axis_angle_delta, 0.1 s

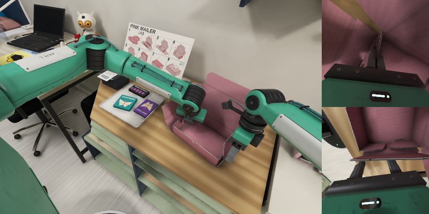R 582 -185 82, -21 -1 -98, 98 -7 -21, 59. L 654 26 17, 31 10 -95, 25 -97 -2, 2. Base. Camera 201 -178 575, 55 46 -70, 65 -76 1

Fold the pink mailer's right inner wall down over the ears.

right position: 2.4 0.6 0.0; rotation: 0.02 0.14 -0.99 16.3; gripper: 5.9
left position: -0.1 0.1 -1.3; rotation: 0.44 0.87 0.22 0.8; gripper: 0.0
base: 0.0 0.0 0.0
